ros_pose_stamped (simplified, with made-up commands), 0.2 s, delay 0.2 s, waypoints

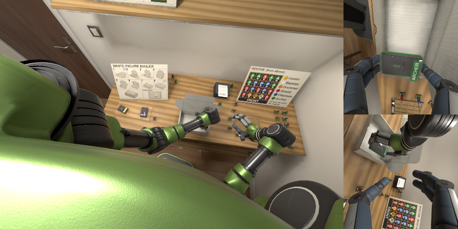R 459 -222 295, 51 66 -56, 39 40 83, 50, tips 0 -34 146, 12 33 146, -12 33 147. L 473 -76 105, -8 -2 -100, 98 20 -9, 79, tips 0 48 145, 12 -48 147, -12 -48 147. Base. Head 22 67. Camera 87 20 999, 36 15 -92, 37 -93 0
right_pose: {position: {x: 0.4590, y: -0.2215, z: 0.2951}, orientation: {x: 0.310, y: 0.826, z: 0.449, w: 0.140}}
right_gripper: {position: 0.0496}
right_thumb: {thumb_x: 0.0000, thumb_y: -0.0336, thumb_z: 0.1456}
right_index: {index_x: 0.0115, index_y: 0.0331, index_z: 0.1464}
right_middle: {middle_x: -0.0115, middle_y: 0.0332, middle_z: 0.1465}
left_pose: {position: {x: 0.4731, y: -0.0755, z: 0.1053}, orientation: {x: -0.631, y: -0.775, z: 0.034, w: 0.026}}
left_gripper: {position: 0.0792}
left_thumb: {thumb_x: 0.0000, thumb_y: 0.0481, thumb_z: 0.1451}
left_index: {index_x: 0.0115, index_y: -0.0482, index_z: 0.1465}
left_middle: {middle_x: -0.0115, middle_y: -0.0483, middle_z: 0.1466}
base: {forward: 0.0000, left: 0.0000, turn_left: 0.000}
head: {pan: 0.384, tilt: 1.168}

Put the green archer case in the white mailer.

right_pose: {position: {x: 0.4593, y: -0.2219, z: 0.2949}, orientation: {x: 0.310, y: 0.825, z: 0.451, w: 0.140}}
right_gripper: {position: 0.0501}
right_thumb: {thumb_x: 0.0000, thumb_y: -0.0338, thumb_z: 0.1456}
right_index: {index_x: 0.0115, index_y: 0.0334, index_z: 0.1464}
right_middle: {middle_x: -0.0115, middle_y: 0.0335, middle_z: 0.1465}
left_pose: {position: {x: 0.4744, y: -0.0747, z: 0.0390}, orientation: {x: -0.629, y: -0.776, z: 0.034, w: 0.026}}
left_gripper: {position: 0.0640}
left_thumb: {thumb_x: 0.0000, thumb_y: 0.0231, thumb_z: 0.1421}
left_index: {index_x: 0.0115, index_y: -0.0268, index_z: 0.1449}
left_middle: {middle_x: -0.0115, middle_y: -0.0293, middle_z: 0.1455}
base: {forward: 0.0003, left: 0.0000, turn_left: -0.001}
head: {pan: 0.378, tilt: 1.164}
